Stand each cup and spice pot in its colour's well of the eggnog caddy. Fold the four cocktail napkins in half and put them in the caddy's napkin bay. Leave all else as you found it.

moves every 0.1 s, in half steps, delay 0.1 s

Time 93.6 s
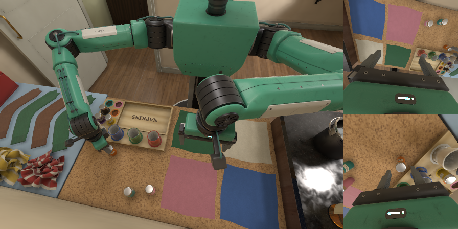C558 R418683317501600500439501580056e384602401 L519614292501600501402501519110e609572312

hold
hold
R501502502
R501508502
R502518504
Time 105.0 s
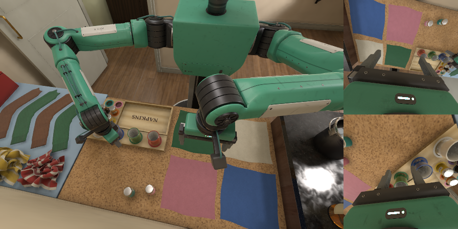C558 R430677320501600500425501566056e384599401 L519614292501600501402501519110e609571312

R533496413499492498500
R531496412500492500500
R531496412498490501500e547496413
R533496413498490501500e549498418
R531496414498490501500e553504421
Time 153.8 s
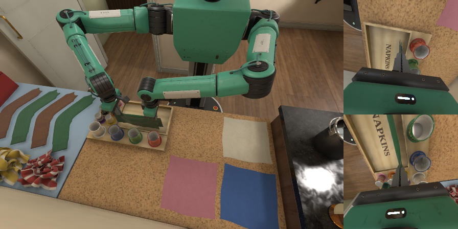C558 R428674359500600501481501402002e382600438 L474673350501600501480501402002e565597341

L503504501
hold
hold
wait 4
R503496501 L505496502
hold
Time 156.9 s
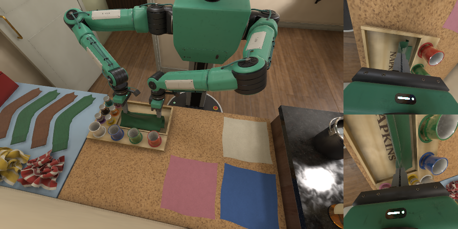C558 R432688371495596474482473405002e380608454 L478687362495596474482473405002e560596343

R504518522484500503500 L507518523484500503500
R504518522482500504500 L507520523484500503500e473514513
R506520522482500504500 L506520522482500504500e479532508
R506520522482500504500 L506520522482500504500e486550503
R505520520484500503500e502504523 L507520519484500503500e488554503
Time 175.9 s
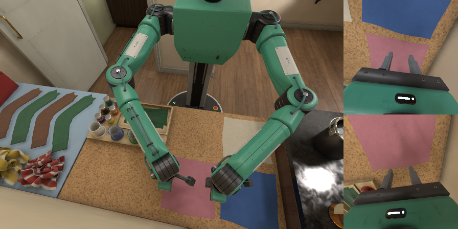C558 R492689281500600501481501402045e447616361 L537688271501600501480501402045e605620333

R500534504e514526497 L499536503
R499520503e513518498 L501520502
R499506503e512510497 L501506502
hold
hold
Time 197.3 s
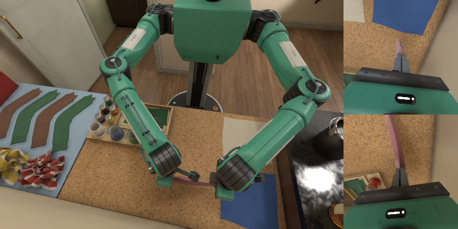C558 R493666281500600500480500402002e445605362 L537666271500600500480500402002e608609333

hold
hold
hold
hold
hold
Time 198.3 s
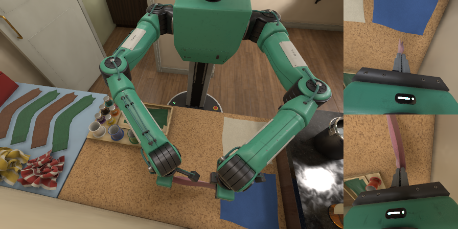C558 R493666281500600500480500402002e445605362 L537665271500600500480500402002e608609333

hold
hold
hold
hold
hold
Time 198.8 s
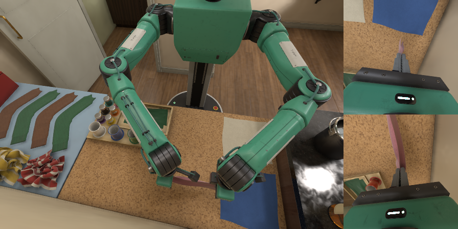C558 R493666281500600500480500402002e445605362 L537665271500600500480500402002e608609333

hold
R502496508e505498497 L501496511
R502496517e497496499 L502496519
R503496530e485498505 L503496530
R506496544e474496510 L505496542
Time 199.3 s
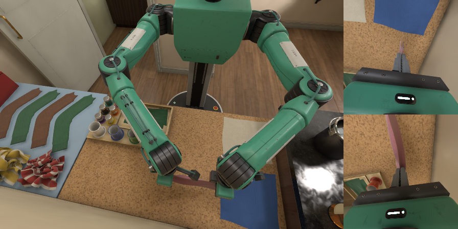C558 R493666282500600500480500402002e444604362 L537665273500600500480500402002e610608333

R506494557e465496515 L508494558
R506492568e457496521 L509492569
R510492575e458492523 L510492575
R511494577501498502500 L509494578
R511492577 L509494578
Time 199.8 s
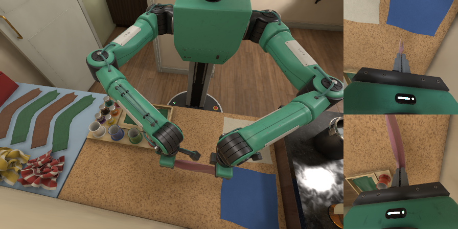C558 R495665298500600500480500402002e432602368 L539664289500600500480500402002e621608334

R509494578 L510494580503498501500
R506494577 L509494578
R504494578e468496522 L505494580
R495494580e464492526 L495494582
R482494582e457494534 L484494581500500500500
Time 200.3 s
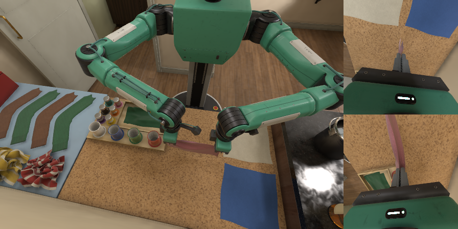C558 R497664319500600500481500402002e422600375 L542663310500600500481500402002e631608337

R467494583500500500500e447496546 L470494584
R453496583 L456494584
R442494573 L445494575
R435496563 L436496565e438496486
R431496547 L433496550e432494488
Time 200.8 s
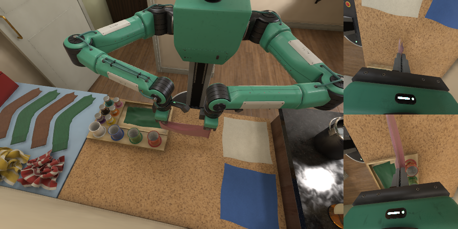C558 R486663341500600499481499402002e406599389 L532662332500600500481500402002e625608335

R430498534 L432498538e429496490
R427498524 L430498525
R428496517 L430496516
R429496514501500502500e467502556 L430496512
R428498513e473500553 L430498512
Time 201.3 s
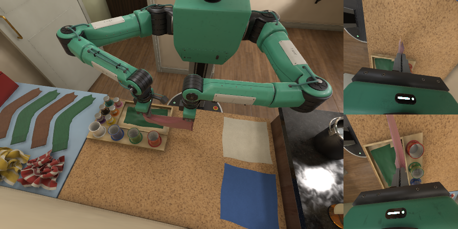C558 R467662350500600500481500402002e393600407 L513661341500600501481501402002e605607333

R428498513e475500554 L430498512
R430498512 L433500513
R430496512 L432498511
R431498514 L432498511
R433498513 L435498512
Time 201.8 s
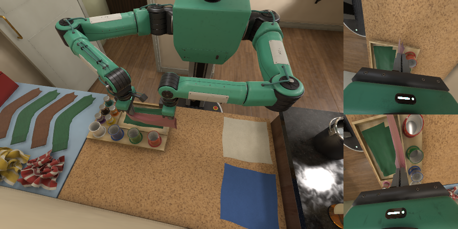C558 R447662353500600500481500402002e386601423 L493662344500600501481501402002e585607334

R437498513 L440498509
R450498511 L450498507
R463502507499500503500 L463502507
R478508504 L479510503
R490514503 L489516501501500502500
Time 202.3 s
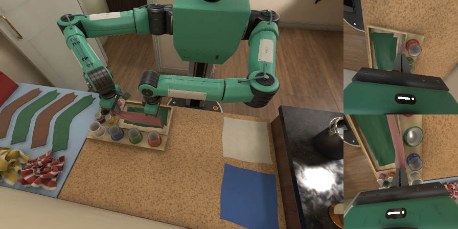C558 R431663355500600500481500402002e382604434 L476662347500600500481500402002e569607339

R496520502 L498520501
R501520502 L501520502
R503514501e499498498 L503514501
R503508501 L503508501
hold
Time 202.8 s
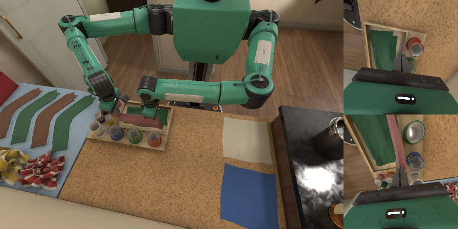C558 R429668355499600500481500402002e382605435 L475667347500600501481501402002e568609339

R502500504 L504500503
R501498502
hold
L503498501
hold
hold
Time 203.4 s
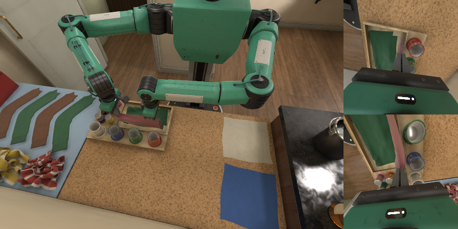C558 R429669355499600500481500402002e382604435 L475668347500600501481501402002e568610339

hold
hold
hold
R504498500 L505498502
hold
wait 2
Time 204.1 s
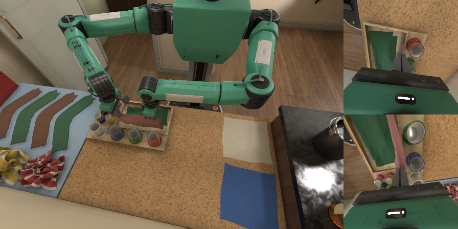C558 R429669355499600500481500402002e382604435 L475668347500600501481501402002e568610339

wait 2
R503500501496498500500 L503502501493498499500
R503502501489496501500 L503504501485496501500
R501508502478498504500 L504508503475498503500
R499514503470500506500 L504512503468500507500
R500520504470500506500 L503518505470500506500
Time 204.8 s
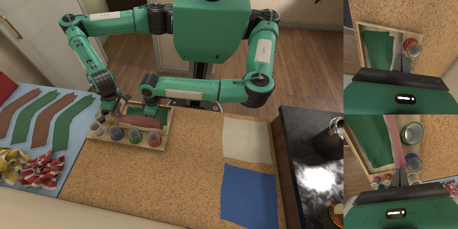C558 R429671355498599488483488402002e381605439 L475670347498599487482486403002e568608339

R502522508474500506500 L503522507473500504500
R503520510482500504500 L504518509483498502500
R503514510490500503500 L505514511492498502500
R504508509 L506508508
R503502507 L505504506
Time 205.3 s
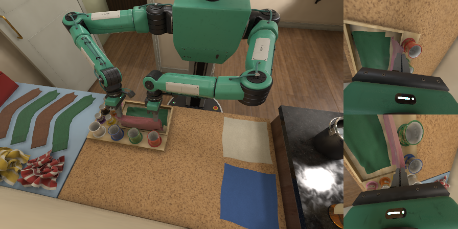C558 R430676357495595471484470406002e380608448 L475675349495595470484469406002e566606340

hold
hold
hold
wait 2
R503496505502500499500 L504496503502502499500
R503494510506500499500 L504494509505502497500
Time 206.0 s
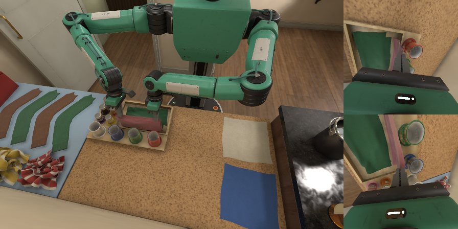C558 R430676357495595471484470406002e380608449 L475675349495595470484469406002e566607340

R504492518511502499500 L505492515512502497500
R508490525517502498500 L507492523516502497500
R510492535522502496500 L509494531522502496500
R510498539524504495500 L510498535526504494500
R509506533522504496500 L510506529522502496500
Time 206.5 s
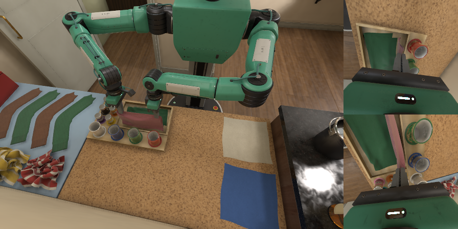C558 R431675363497599483482483403002e380608448 L476674354498598482481482403002e567608339

R506512522518502496500 L505512520516502497500
R503514512511500499500 L503514510510500497500
R503510505504500500500 L503508505504500500500
R504504503 L504504503
L504500503
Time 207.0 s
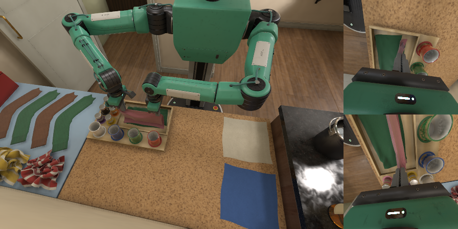C558 R432678368500600497480497402002e380608446 L477677358500600496479496402002e568613339

hold
R501498502
hold
hold
hold
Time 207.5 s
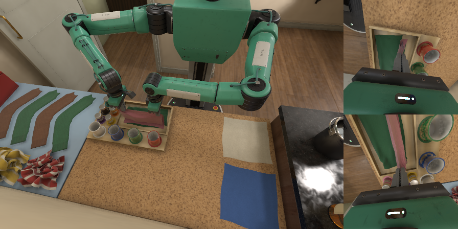C558 R432678368500600497480497402002e380608446 L477677358500600496479496402002e568613339

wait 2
L503498501502500499500
R501500497503500501500 L501496497
R500502491 L500496491
R499504480502498499500 L499496480503498501500
R498506472502498499500e504494467 L498494472504498500500e502502499
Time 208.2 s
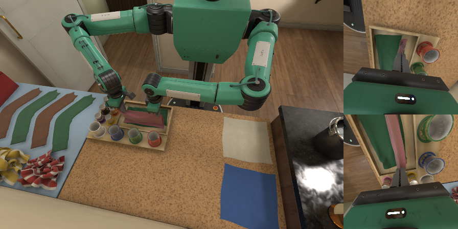C558 R432678367500600498480498402002e381608444 L477677358500600497479497402002e568613339

R496508469504500500500 L495494471e496508502
R497508470 L496496473502500499500e495508503
R497506479502498499500 L498498481502500499500
R498502487 L500498491
L503498496
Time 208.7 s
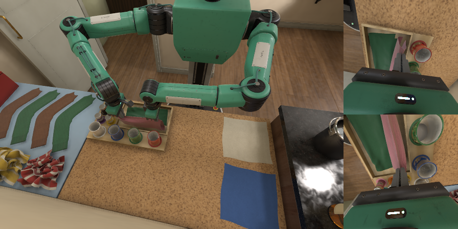C558 R430681359501600501481501402002e382607436 L475676350501600500480500402002e568614339

R503498501
hold
hold
hold
hold
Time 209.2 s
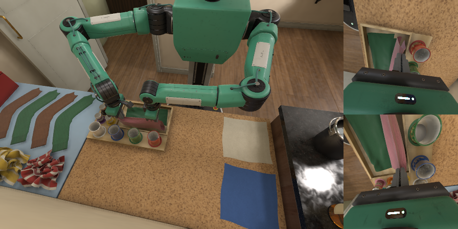C558 R430681358501600501481501402002e382607436 L475676349501600500480500402002e568614339

hold
hold
hold
hold
hold
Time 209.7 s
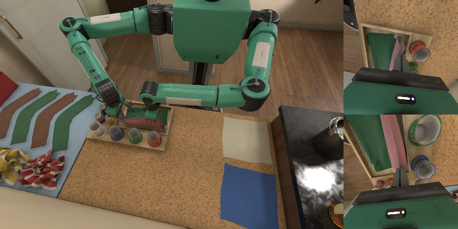C558 R430681358501600501481501402002e382607436 L475676349501600500480500402002e568614339

hold
R502500504 L502500504500498500500
R501502506499502503500 L501504506
R501506511 L503510512
R503510516 L504514518
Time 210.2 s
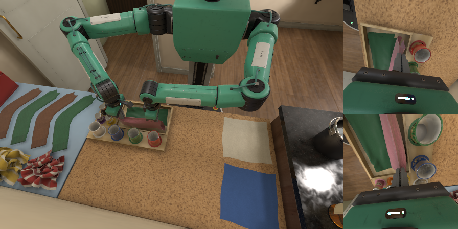C558 R430682359500600501481501402002e382608436 L475677350501600500481500402002e567614340

R504510522 L505514524
R504510527498498501500 L505514529498498501500
R508510530494496501500 L507514532495498503500
R508512530492496502500 L510514535492498502500
R508512530490498503500 L510514535492498502500
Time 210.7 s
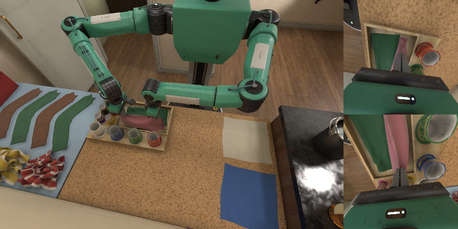C558 R431685365500600499482498402002e381609441 L476681356500600498482498402002e567616340

R506514530490498503500 L508516534490498503500
R507514528488498503500 L509518531487498502500
R506514526486498503500 L509520531486498503500
R504518527486498503500 L508522530486498503500
R507520528484498503500 L508524530486498503500
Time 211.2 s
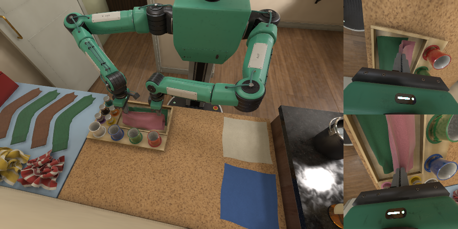C558 R432690372498599487484487402002e380610451 L478687365498599487484487402002e565617340

R506518526484498503500 L507522528486498503500
R504518522486498503500 L508522525486498503500
R504516518488500503500 L506520522487498502500
R505514515490500503500 L506516517489500501500
R503510510494500501500 L505512511494500501500
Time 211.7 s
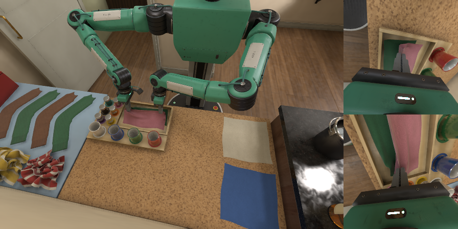C558 R433695378496596474486474405002e380611461 L479693372496596474486474405002e561618343

R503504505496500500500 L503506505496500500500
R502500504 L504502503
R502498504
hold
hold
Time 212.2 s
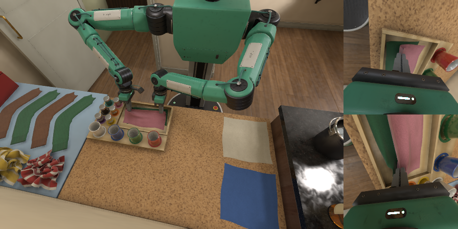C558 R434697380496595470486470406002e380611463 L480695373496595470486470406002e559619344

R502498504496500502500 L502498504496500502500
R501500506490500503500 L503500505490502503500
R501502511484502503500 L503504507482502504500
R503504514480504505500 L503504510478502504500
R503502512482502504500 L503504507481502502500
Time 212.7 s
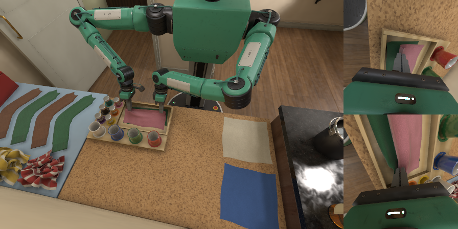C558 R434697381494592462486462409002e381611466 L480696374493592461486461409002e557618344

R503500505486500503500 L503502505487502502500
R502500504 L504500503494500501500
hold
hold
R503498501498502501526 L503500501498500501526
hold
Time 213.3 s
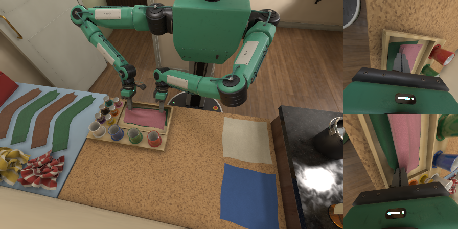C558 R434698382493589455486454412002e381611470 L480697375492589454485454413002e553617346

R501498502 L503498501500500500500
hold
hold
L501498502
hold
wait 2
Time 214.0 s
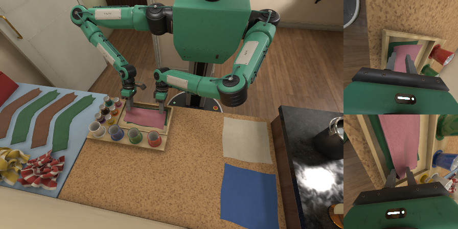C558 R434698382492589454485454413028e381611470 L480697375492588454485453413028e553617346

R504494503503500501500 L504496503502500499500
R504492505504500500500 L503492505
R503486507506500499500 L503486507506500499500
R503480510508500498500 L503480510510500497500
R503478512510500497500 L503478512511500499500
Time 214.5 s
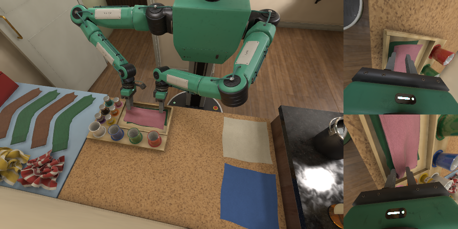C558 R434696383492590458485457411028e381611470 L480695376493590457485457411028e554617346

R505478511512500497500 L503478512511500499500
R503480507513500498500 L503480507512500497500
R502480504513500498500 L504482503512500497500
R501480497516500497500 L501482497514500497500
R500478491518502496500 L500478491519500498500
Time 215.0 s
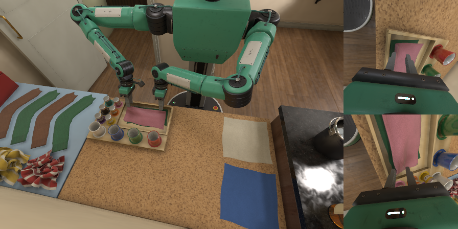C558 R434691385495595469484468406028e381610471 L480690378495595468484467407028e557615344

R500474487524502495500 L500474487525502497500
R503468483529502495504 L501470484529502495504
R513466480529500495500 L508470480529502495500
R523470480524500495500 L521474479525502497500
R541478480519502498500e501492420 L541478478518500496500e524502490
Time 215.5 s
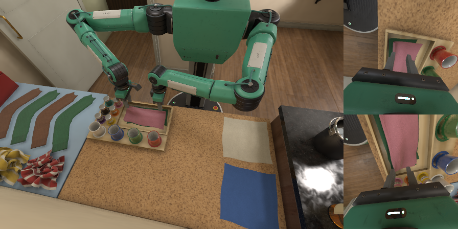C558 R435684381498599490483490402032e380610458 L480683374499599489482489402032e565616341

R558484477513502498500e505490411 L556484477512500497500
R575490475 L572490474
R587496473 L584496472503500501500
R592498473 L592498473
R592498473 L591498472
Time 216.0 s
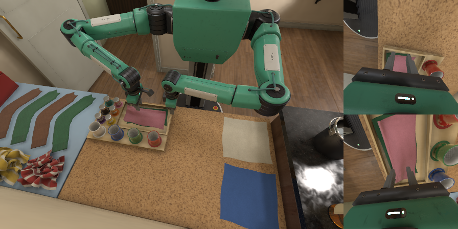C558 R454681373500600500482500402032e382609434 L499680366500600500482500402032e583616335

R592498473e535502398 L589498472
R592498475e542502399 L589498472
R594498474e552502397 L593498472
R593500472e554506405 L593498472
R592498473e560506409 L591498472
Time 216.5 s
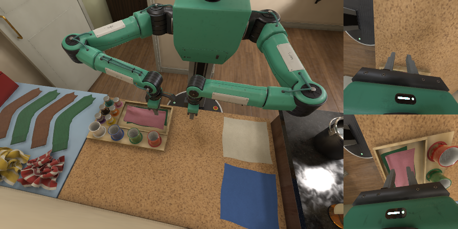C558 R478681366499600500482500402032e394610405 L524680358500600500482500402032e610614333

R586498476499500498500 L583498475
R554500487 L554500487
hold
R497498504
hold
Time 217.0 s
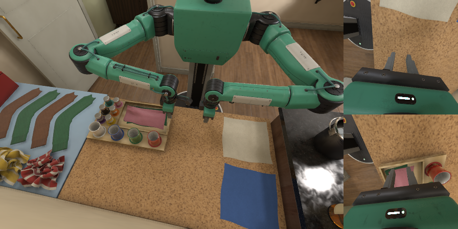C558 R493681362500600500481500402032e405611389 L538680353500600500482500402032e628614336

hold
hold
L502500499
hold
hold
